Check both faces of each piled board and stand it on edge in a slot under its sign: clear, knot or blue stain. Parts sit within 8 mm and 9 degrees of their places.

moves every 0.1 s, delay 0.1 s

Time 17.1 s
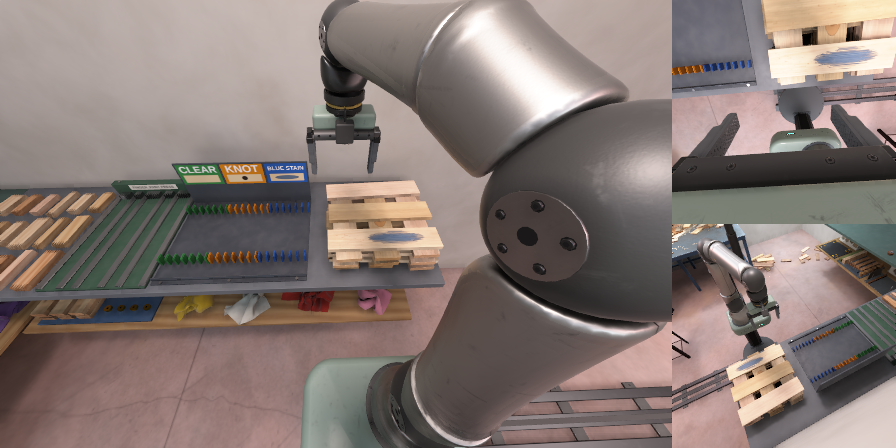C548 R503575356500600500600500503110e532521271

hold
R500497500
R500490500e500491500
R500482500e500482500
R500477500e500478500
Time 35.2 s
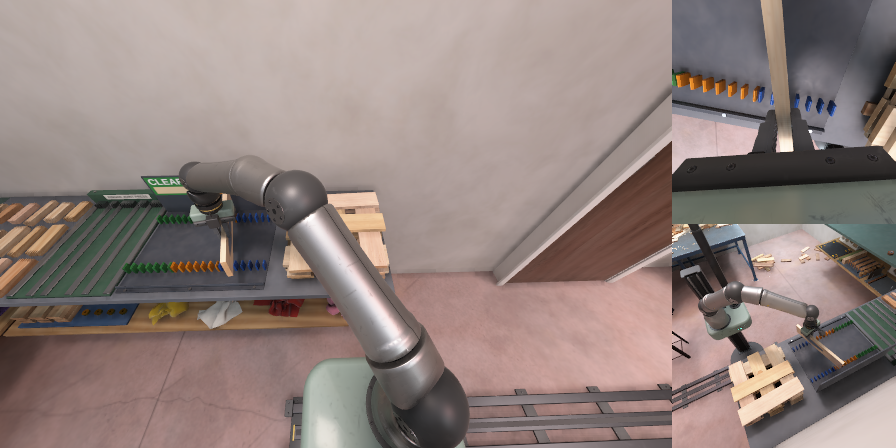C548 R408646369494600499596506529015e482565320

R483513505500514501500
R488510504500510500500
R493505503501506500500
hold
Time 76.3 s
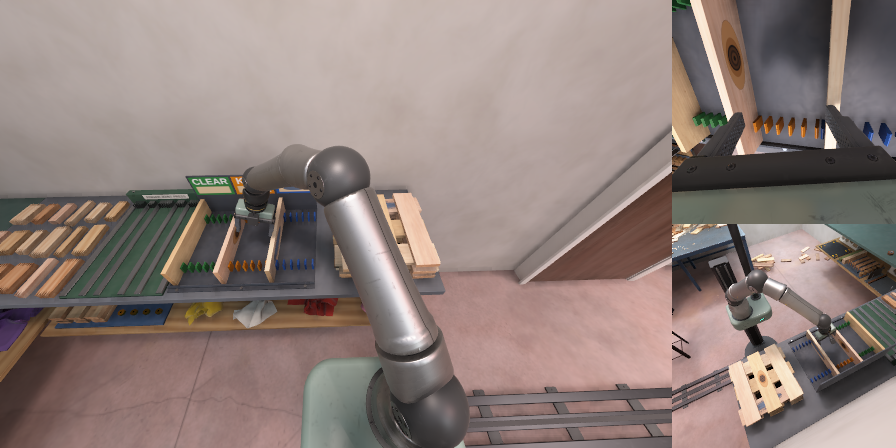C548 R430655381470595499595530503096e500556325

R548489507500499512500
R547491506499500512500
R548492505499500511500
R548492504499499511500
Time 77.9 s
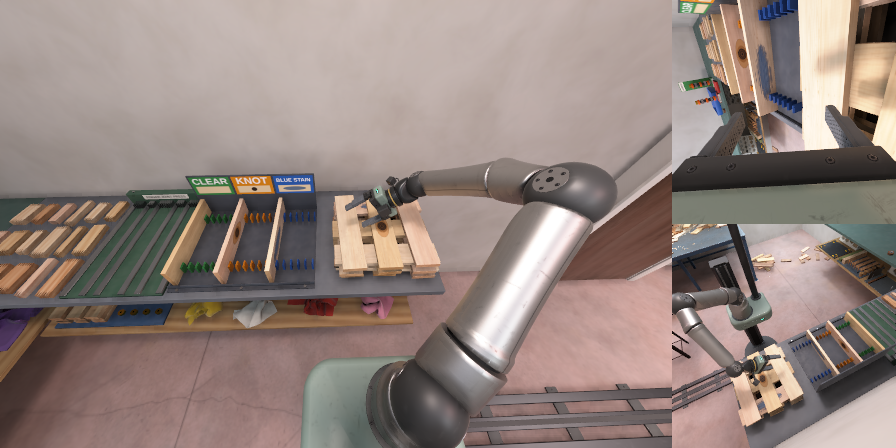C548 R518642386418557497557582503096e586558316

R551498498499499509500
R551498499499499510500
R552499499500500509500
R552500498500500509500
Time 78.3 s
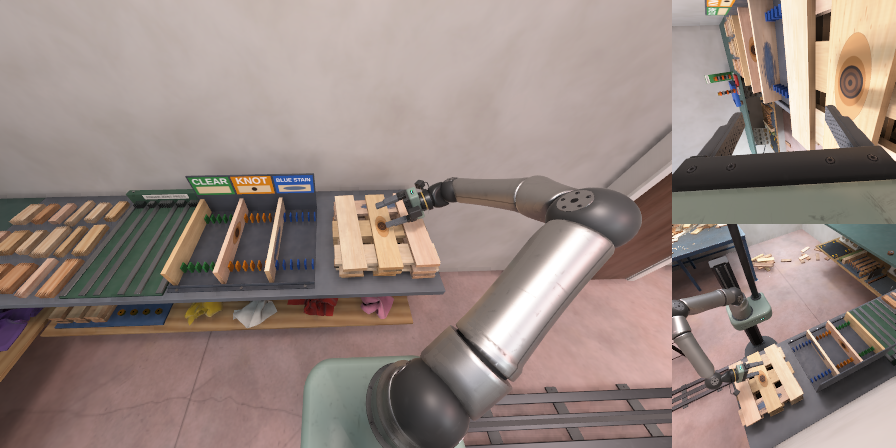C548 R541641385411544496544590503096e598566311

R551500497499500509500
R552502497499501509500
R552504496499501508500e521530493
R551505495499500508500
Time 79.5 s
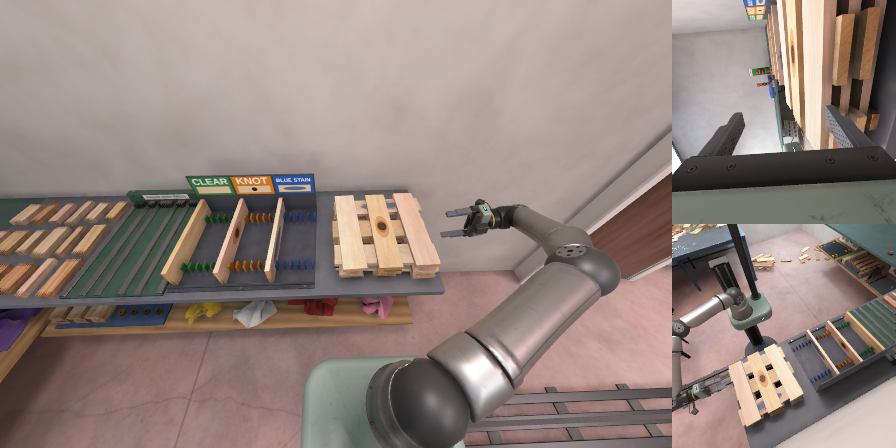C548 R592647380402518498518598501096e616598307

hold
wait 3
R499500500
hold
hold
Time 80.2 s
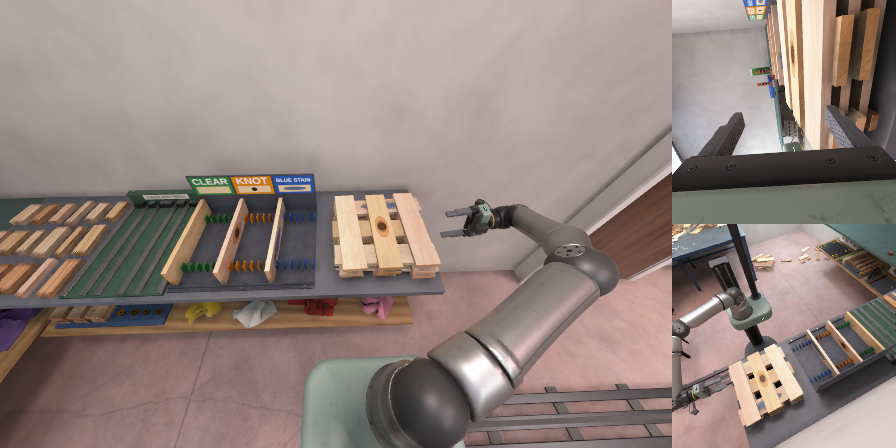C548 R592647380402518498518598501096e616598307

hold
R499504500
R496509500
R489516500
R482520500
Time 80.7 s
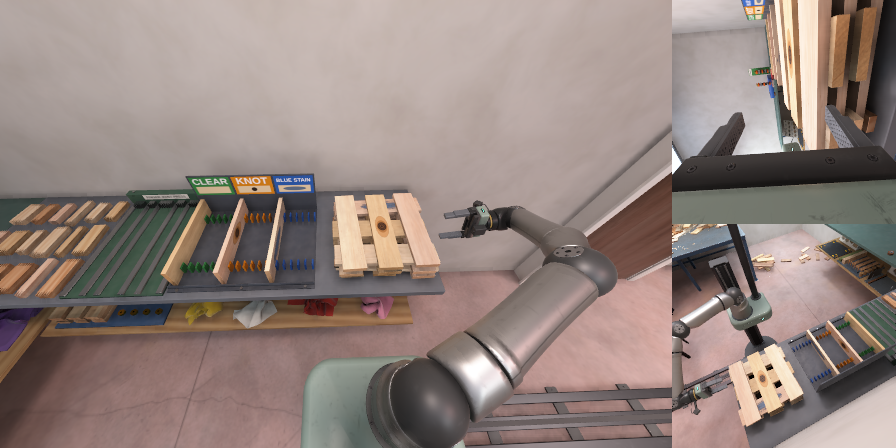C548 R591649380402518498518598501096e616599307

R477515500
R476506500
R480501499
R484500499
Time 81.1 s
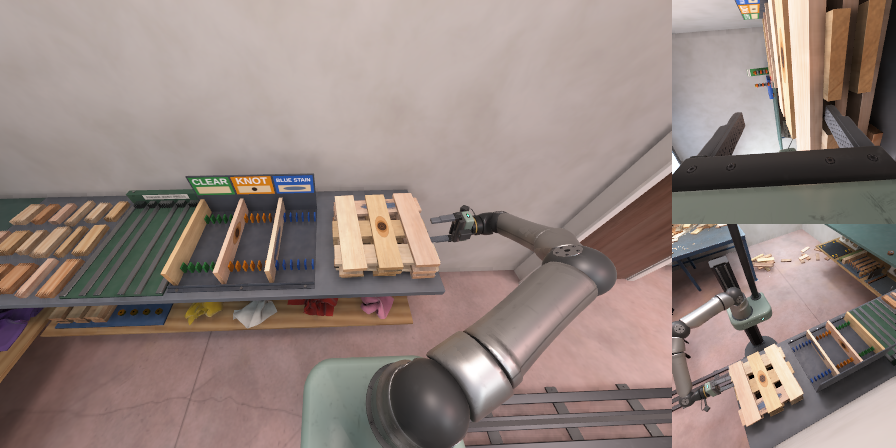C548 R581655380402518498518598501096e616598307

R490500500
R494500500
hold
hold
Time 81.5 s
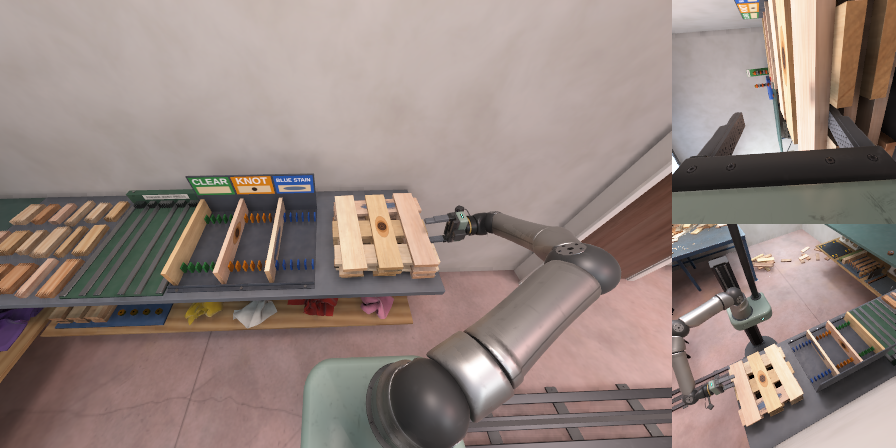C548 R577655380402518498518598501097e616596307

R500500500500500500460
hold
hold
hold
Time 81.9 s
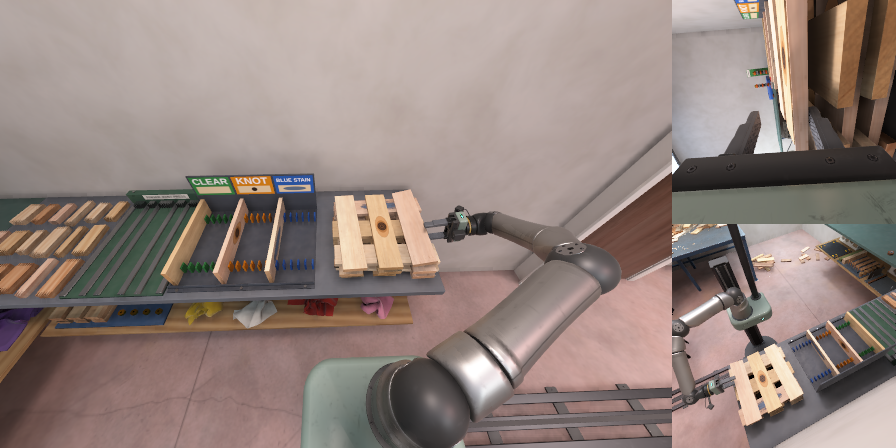C548 R577655380402518498518598501056e616596307

R500500500500500499486
R501503500501500495500
R501506500501500489486
R501507501501500486500
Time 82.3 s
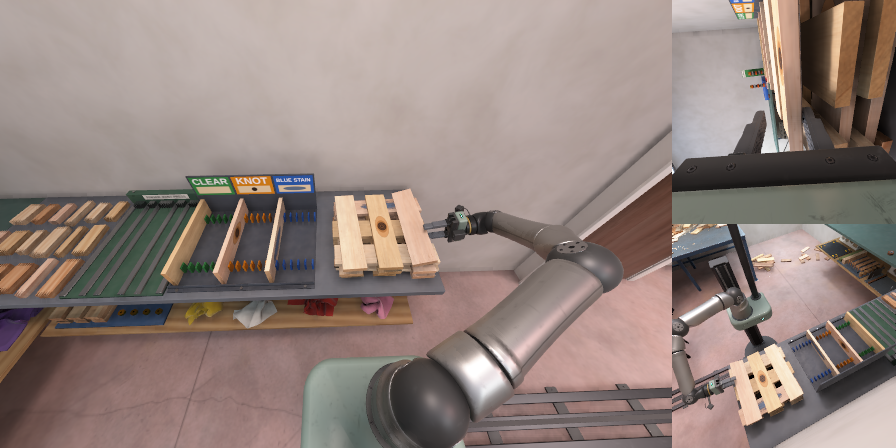C548 R577656380403523498523597501030e616595307

R501507500500500487500
R501504500500500492500
hold
hold
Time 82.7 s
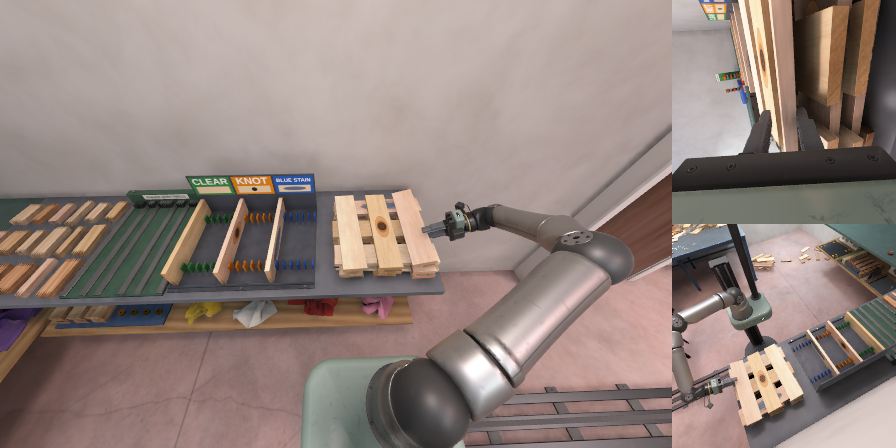C548 R577658380408538498538593502029e613587307

R500500500500500500471
hold
hold
hold
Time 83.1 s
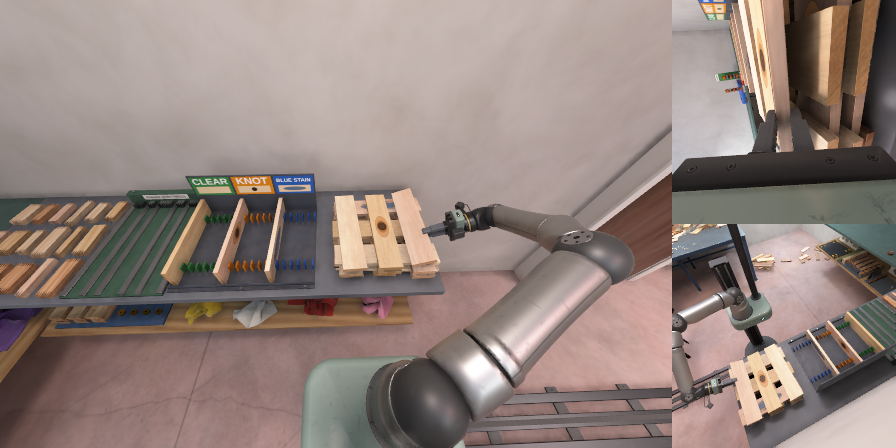C548 R577658380407538498538593501015e613587307

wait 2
R500498500500500498500
R499494500501500495500
R497488500501500490500
R495484500501500486500
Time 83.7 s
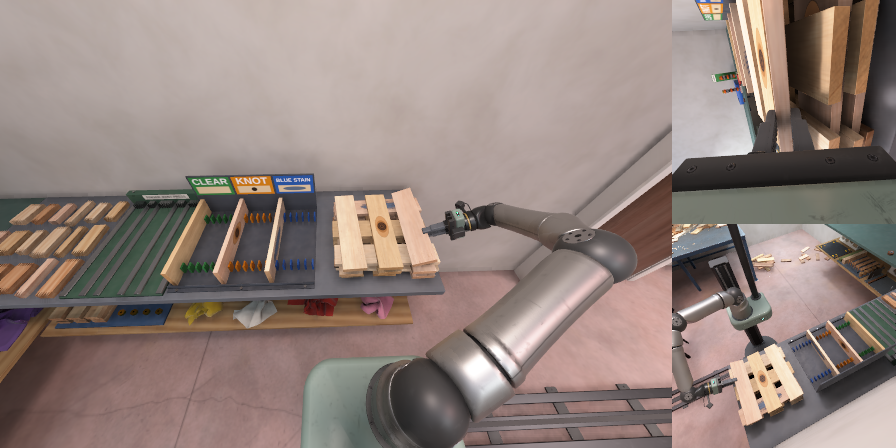C548 R577657380409541498541591502015e612585307

R492482500501500483500
R490481499502500482500
R486482499502499482500
R482484499501499482500e470461494
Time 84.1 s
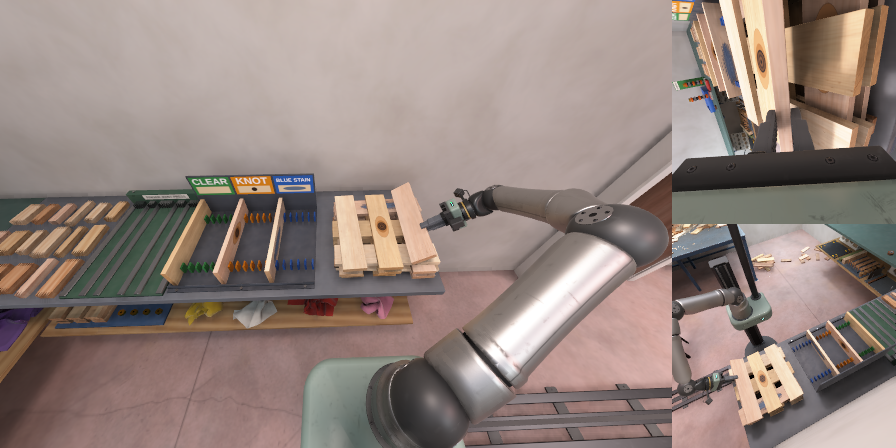C548 R574650380422562499562578502015e604567305

R476486500501500481500e466462494
R471487499502500481500
R464489499502499482500
R458492499501499482500
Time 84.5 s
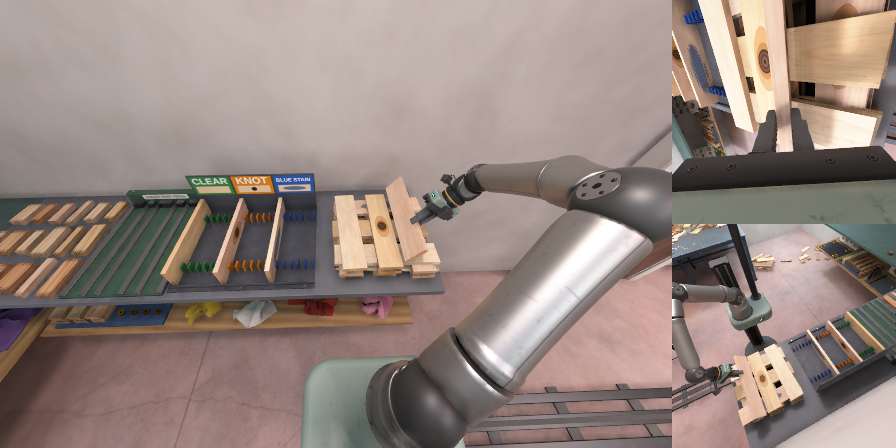C548 R564643380443582500582557503015e588549302

R453494499501500483500
R450495498502500484500
R449496498502500485500
R449496499501499486500
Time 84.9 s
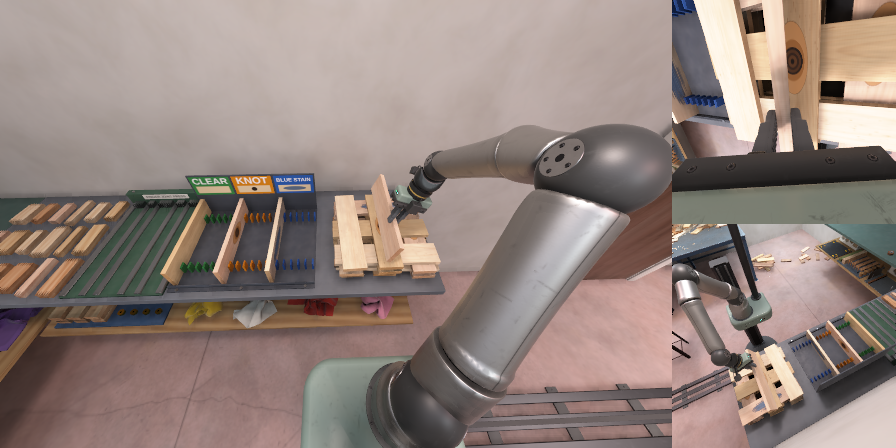C548 R544641379467594501594533504015e567537302

R450497499501499487500
R452499499501500488500
R454499498501500489500
R458499499501500490500
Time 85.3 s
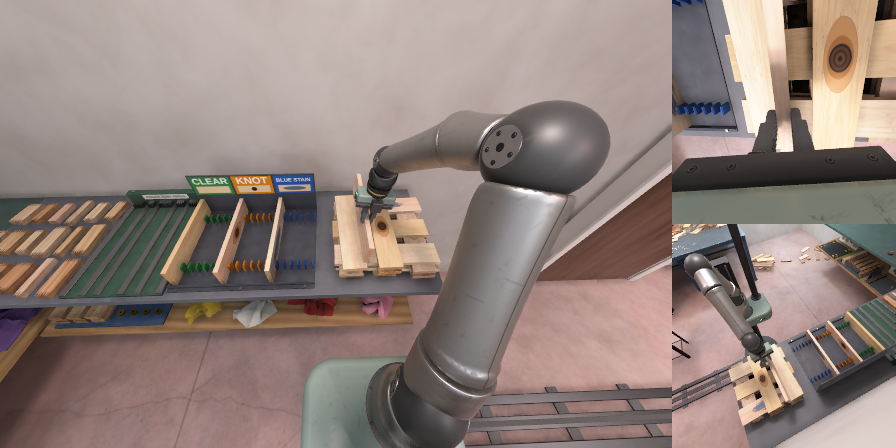C548 R522640379487599502599513504015e550533304

R470499499501500493500
R481499500501499496500
R492499500501500498500
hold
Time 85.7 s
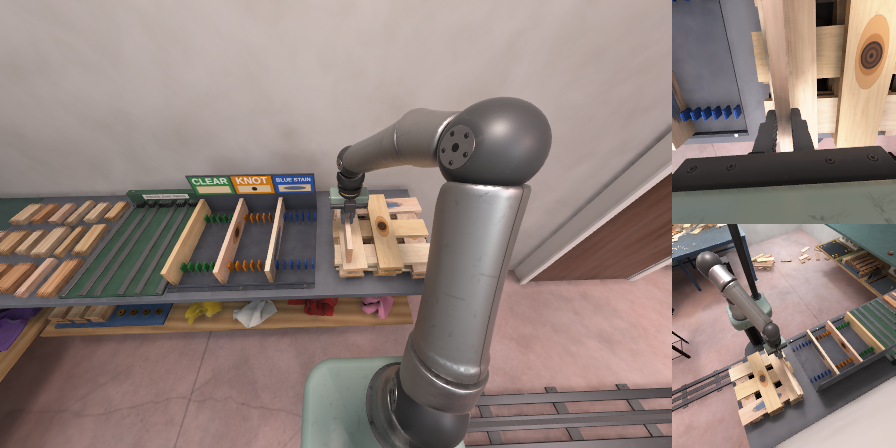C548 R508640378499600503600501505015e540533307

R500499500500500500500
R500499500
hold
R499499499
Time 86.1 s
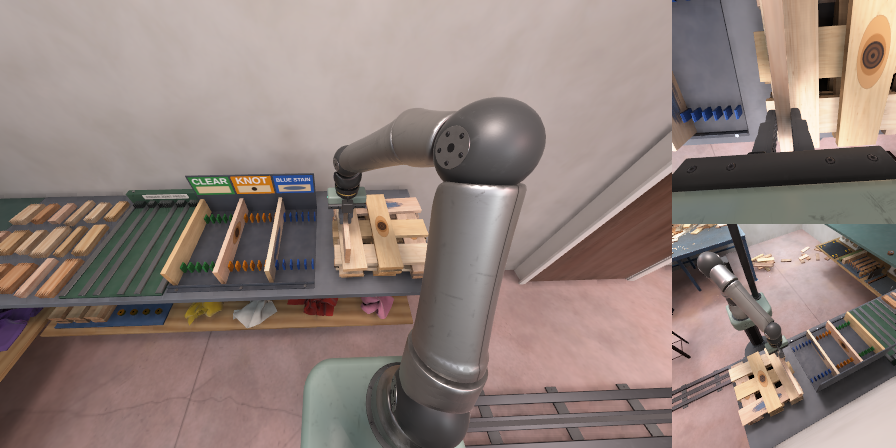C548 R507640378500600503600500504015e539533307

R493497498
R485495496500501501500e499499501
R472496491499501502500e496500501
R461498487499501503500
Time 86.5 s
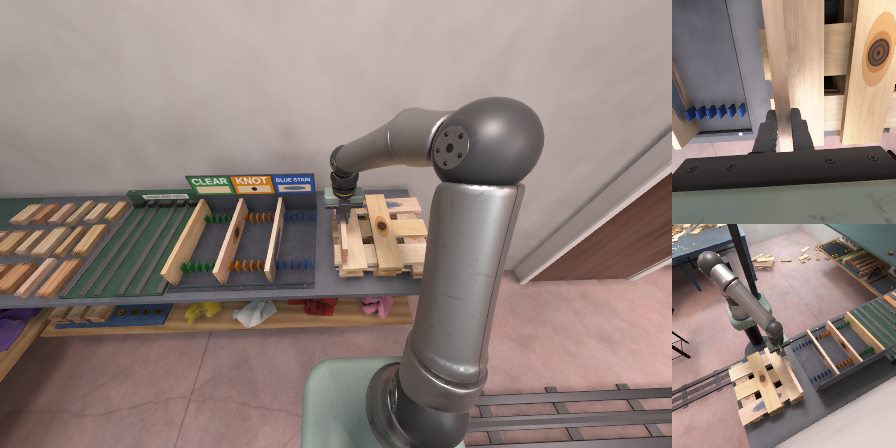C548 R504639377499600502600501504015e539533307

R452501485499500503500
R450503486499500502500
R449504489499500502500
R448503493499500502500
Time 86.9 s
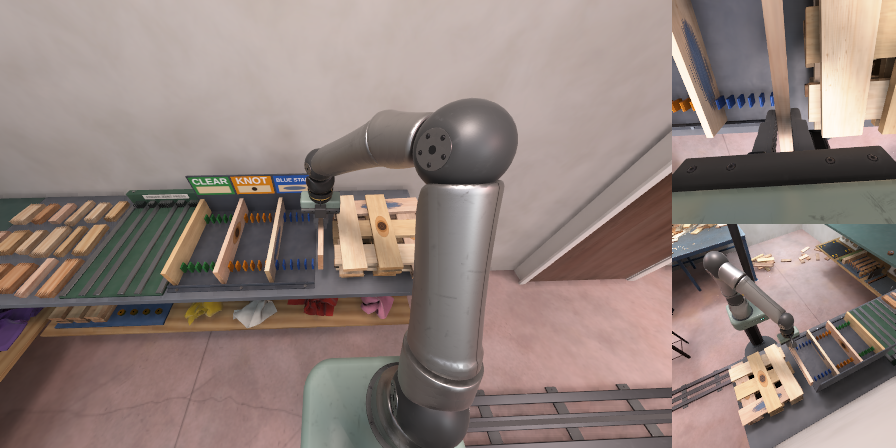C548 R485640371496600500600504503015e533534309

R448502497500500503500
R448503502
R452507508501500502500
R459513512501500502500
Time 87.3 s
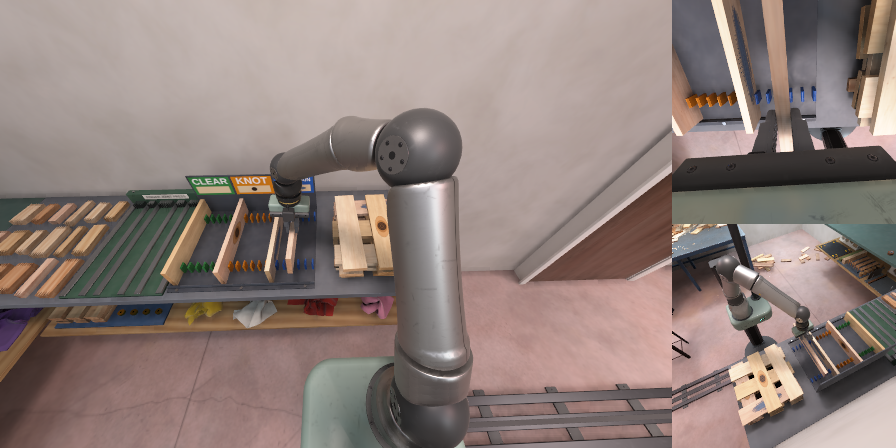C548 R462641370493600499600507503015e522539315

R476525511
R492535508
R500535506e497517517
R501529504e499515515
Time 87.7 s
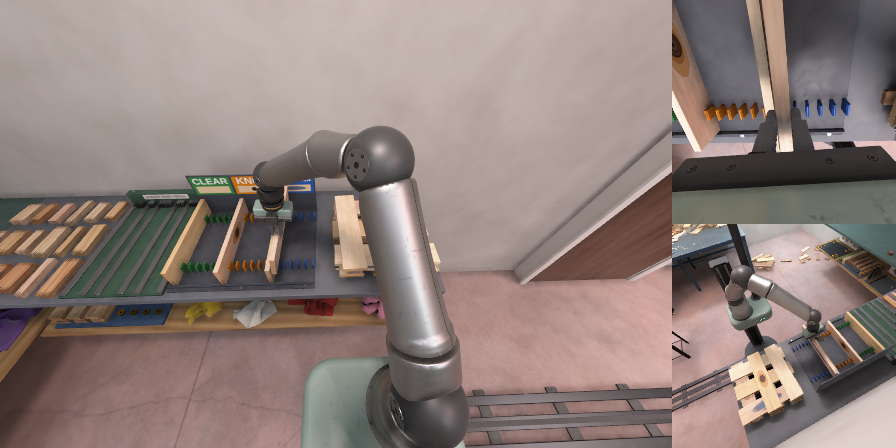C548 R450652374491600499600509503015e514548323

R501523503e497511510
R500519502e495509507
R499515501500500499500e493508504
R499511501500500498500
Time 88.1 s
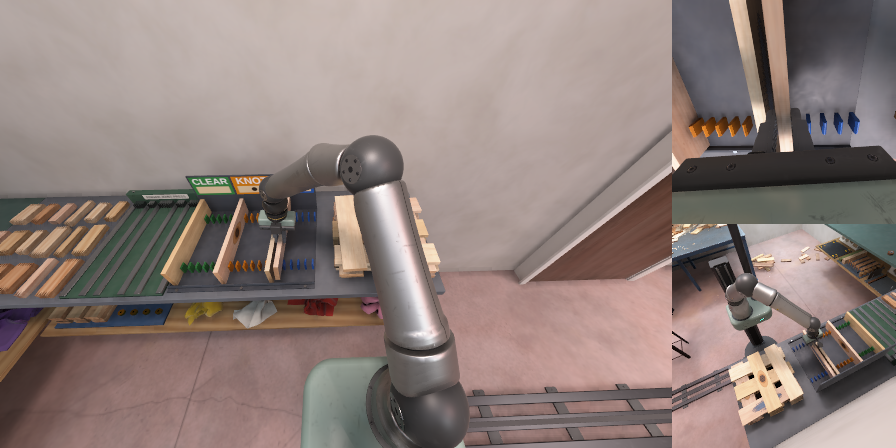C548 R450663376491600499600509503015e513554329

R499507500501500497500
R499505500
hold
hold
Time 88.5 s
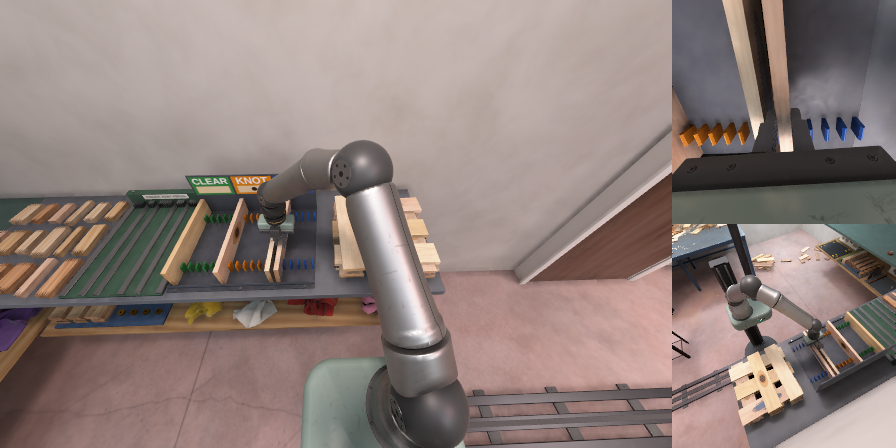C548 R449667376494600500600506503015e510556329

R500500500499500500500
hold
hold
R501500499499500500510
R501500499499500500506
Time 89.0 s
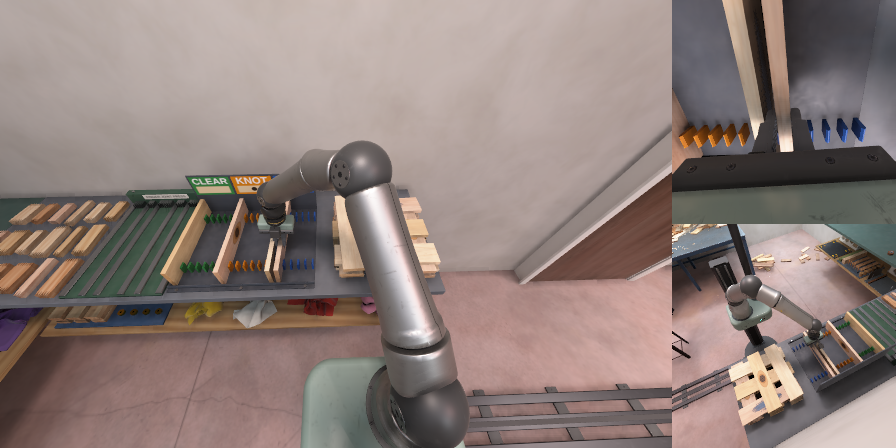C548 R449667376494600500600506503015e510556329

hold
hold
hold
R500497500
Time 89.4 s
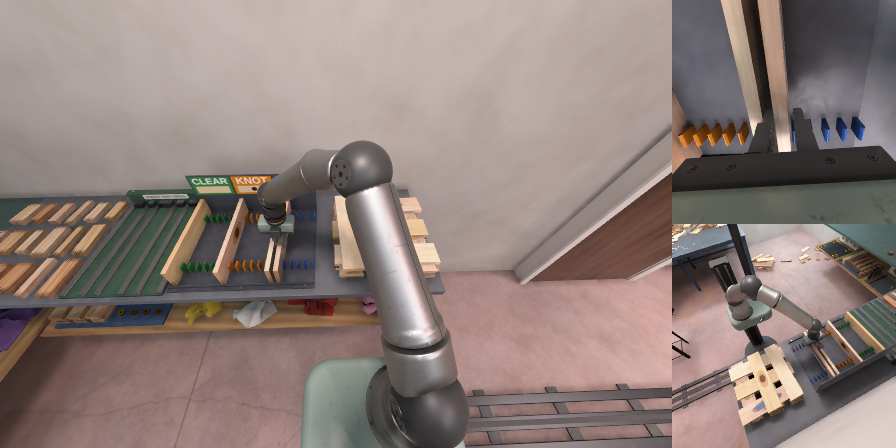C548 R450667376494600499600506503021e510556329

R500493500
R501484500
R504476500499499500540
R518471500497499502540
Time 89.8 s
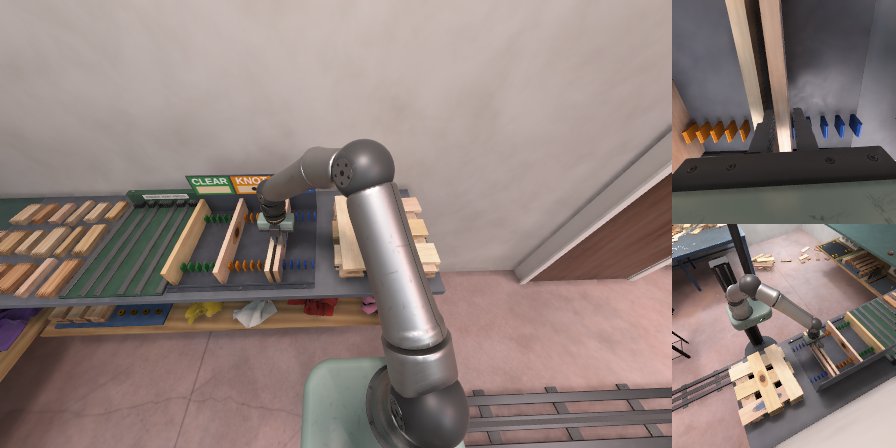C548 R450663376494600499600506503021e511555328

R534471500495498504540
R544475501494498506536
R545479501493498508500
R546483501494498510500
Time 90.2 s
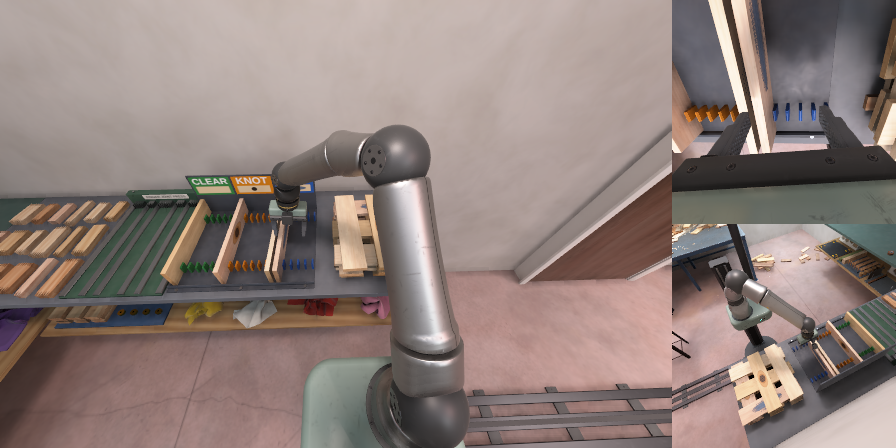C548 R462651376489599493599511505096e523547325

R547486501495499511500e549493494
R547489502495499513500
R547491502496499514500
R547492502497500515500
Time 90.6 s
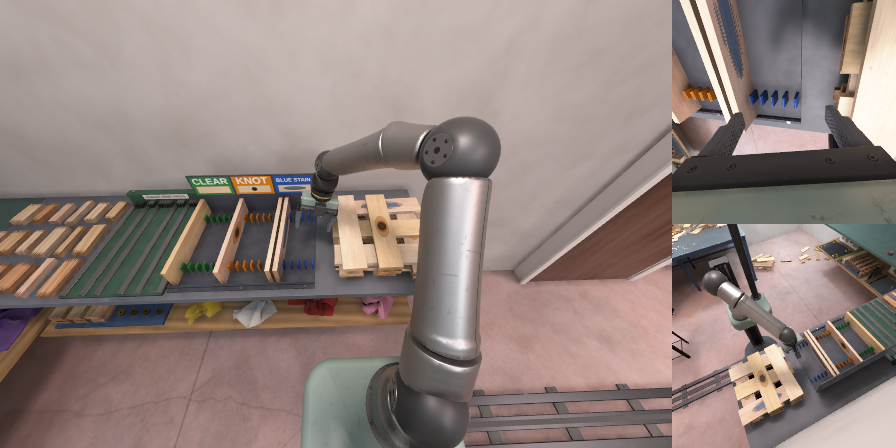C548 R480646376475596486596526505096e545544322

R547492502497500516500
R548495503498500517500
R547496503499500517500
R546497502499501518500
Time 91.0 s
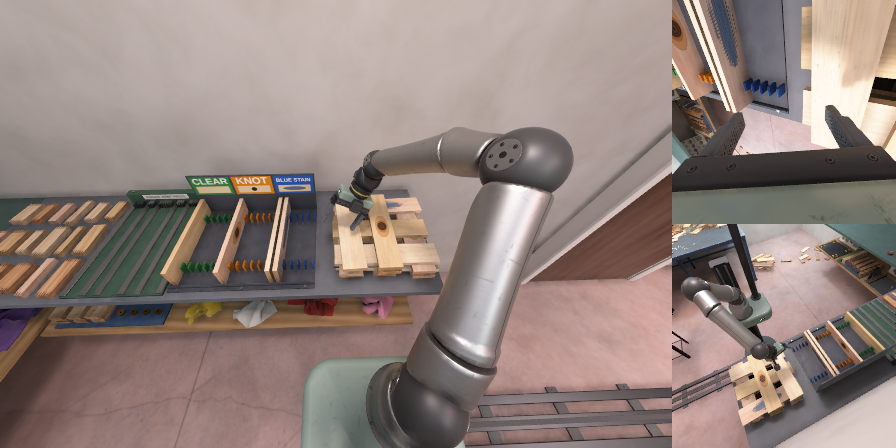C548 R504642377451585482586551504096e566547317

R545499503499502518500e551525491
R543500503500502518500
R541501502501502518500
R540502502501503517500
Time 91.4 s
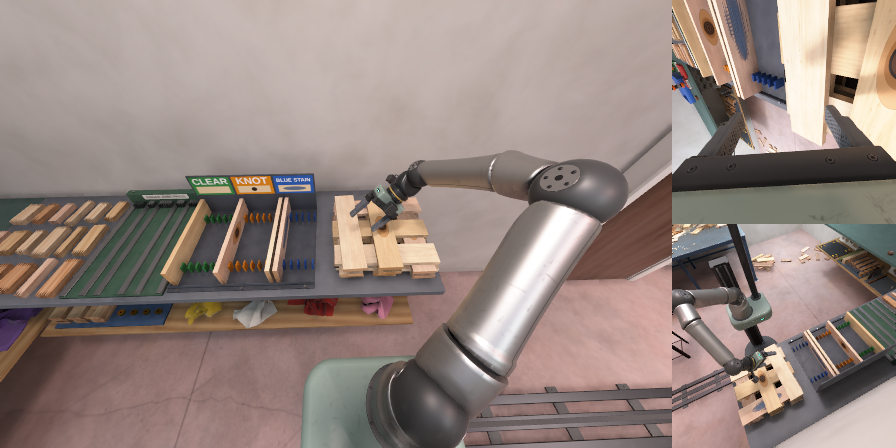C548 R523641378429568483569572502096e588557313

R540503502501503517500
R539504502501503518500
R539506502501504518500
R538507502501505517500
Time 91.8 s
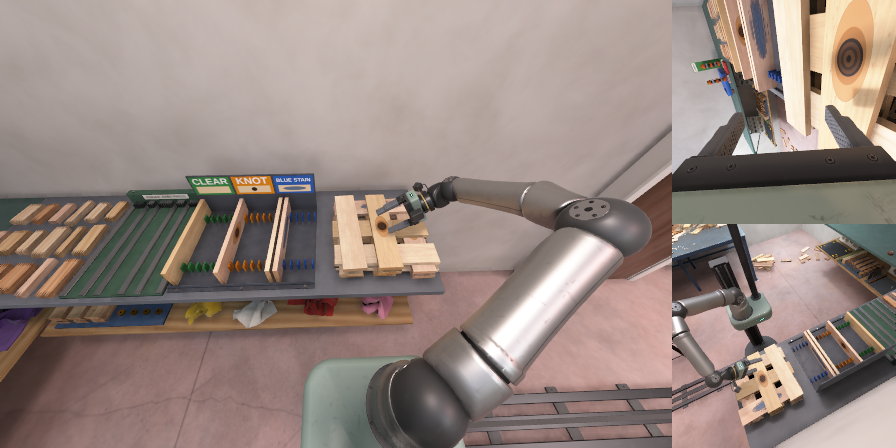C548 R541642379413547487548588502096e604571308

R536508502501505516500
R531508501501505514500e522537489
R524508501501505511500
R516505500501503507500
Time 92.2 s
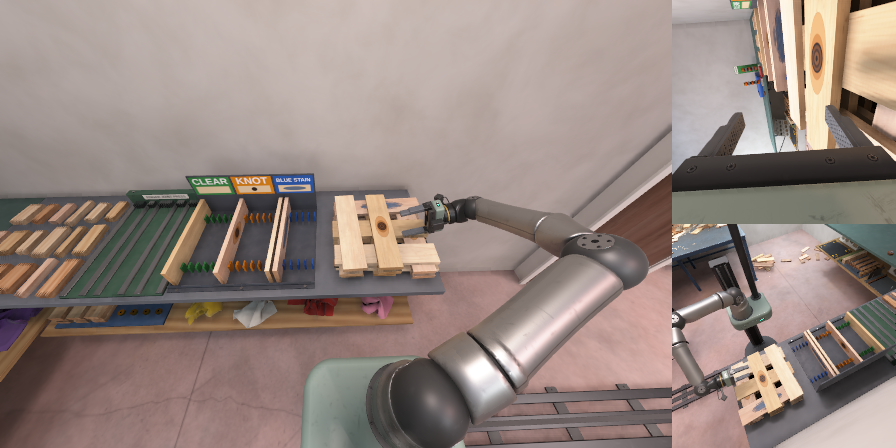C548 R555645380404527494527596501096e615587303

R508503500500501504500
R503501500
hold
hold
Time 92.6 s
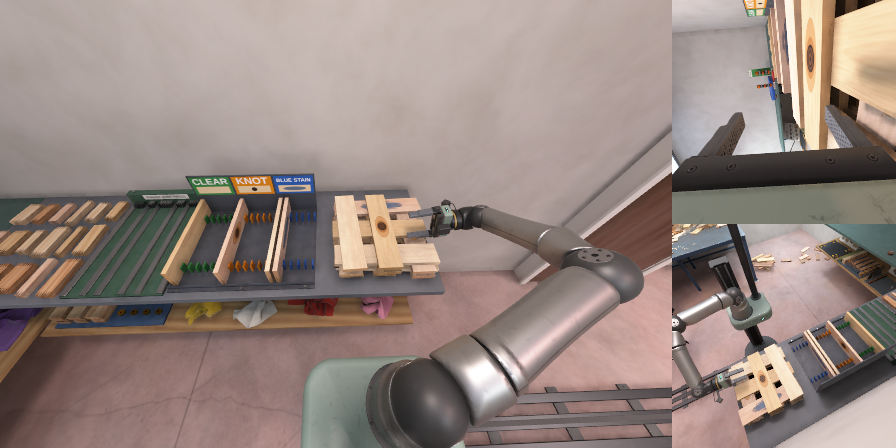C548 R562647380402518498518598501096e618593302

R498504500
R496509500
R489516500
R482520500
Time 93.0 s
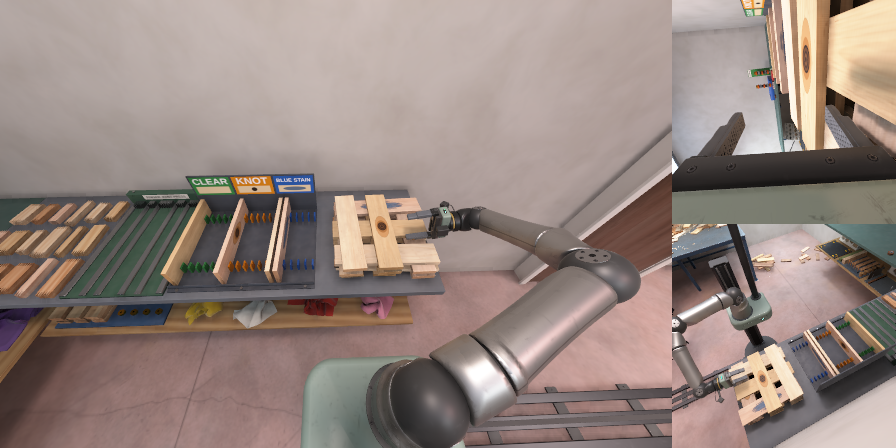C548 R560650380402518498518598501096e618594302

R477514500
R477506500
R480501499
R484500499
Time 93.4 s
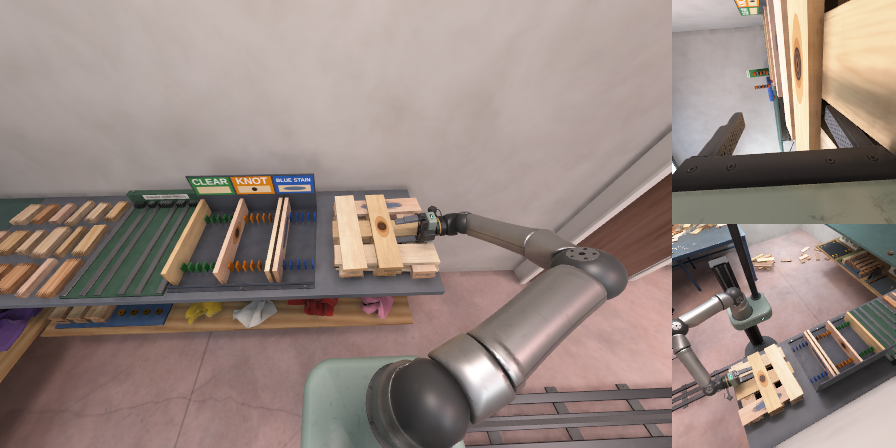C548 R551655380402518498518598501096e617597305

R489500500
R494500500
R498500500
hold
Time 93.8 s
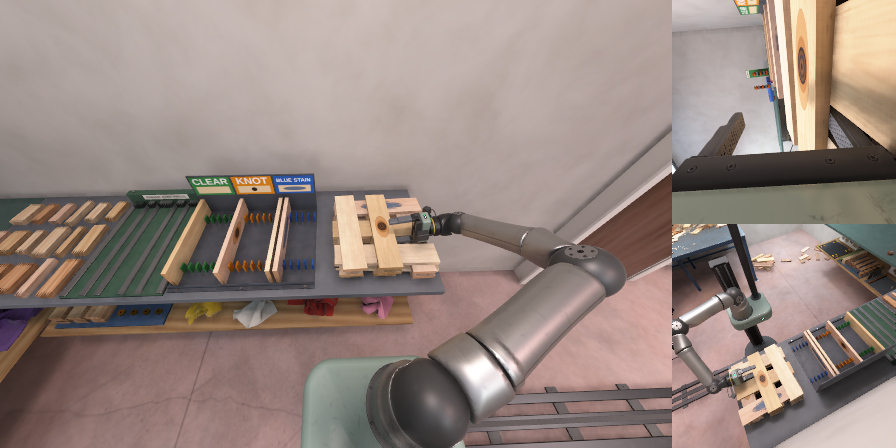C548 R546655380402518498518598501096e617596306

hold
R500500500500500500460
hold
hold
hold
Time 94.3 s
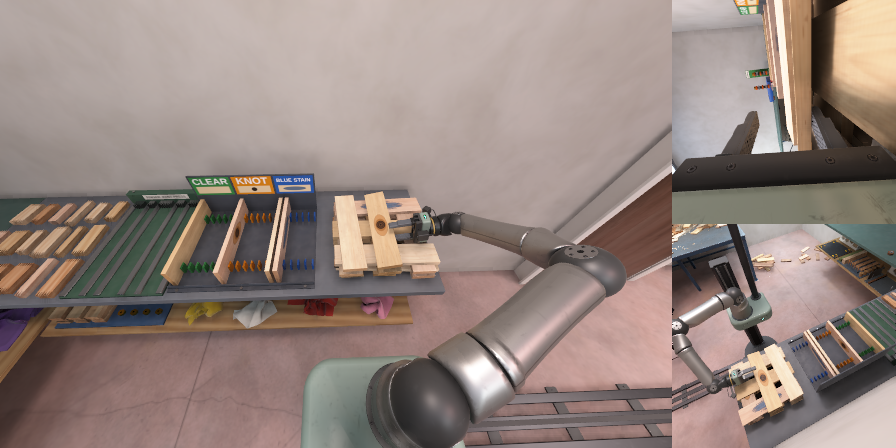C548 R546655380402518498518598501056e617596305

R500501500500500497486
R501504500501500492500
R501507500501500488486
R501508500501500486500
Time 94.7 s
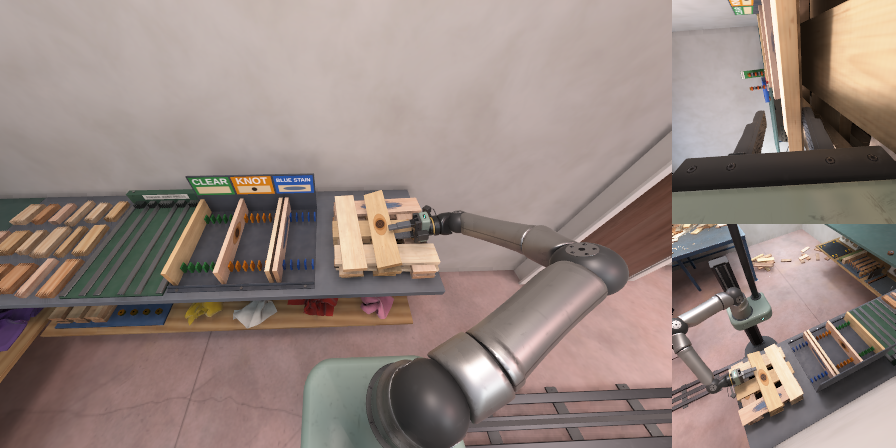C548 R547656380403524498524597501043e616593306

R501506500500500489500
R501502500500500495500
hold
hold
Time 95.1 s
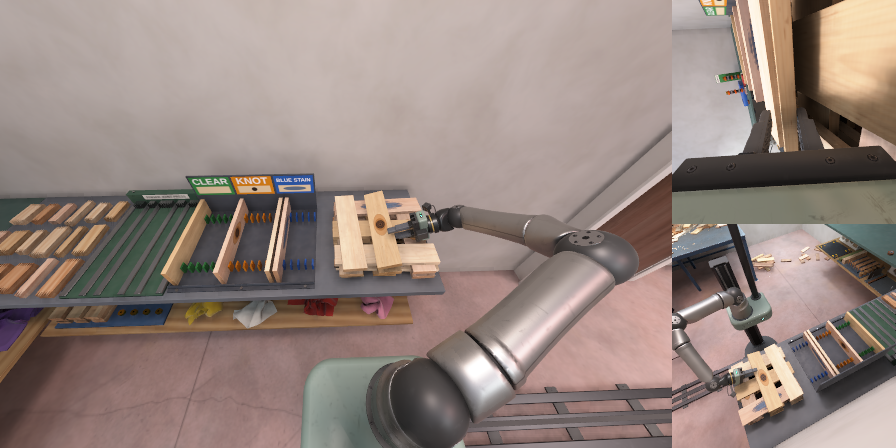C548 R547658380407538498538593502029e613586306

R500500500500500500471
hold
hold
hold
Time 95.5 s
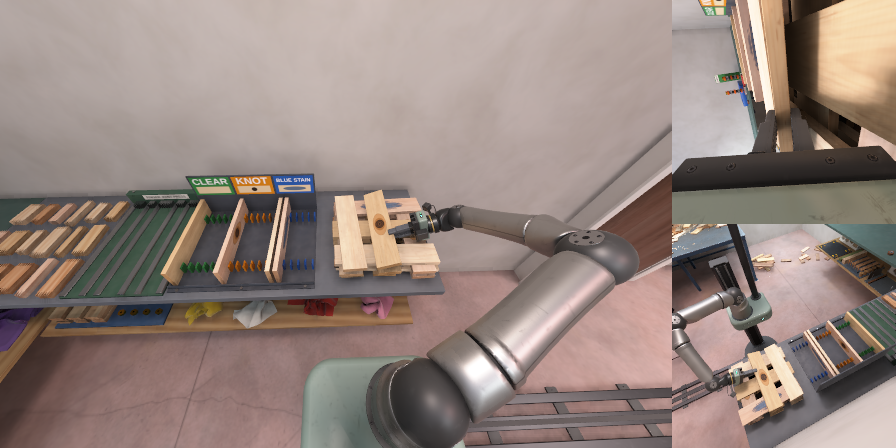C548 R547658380407538498538593502015e613586306

hold
hold
R499498500500500498500
R498495500500500495500
R497490500501500491500
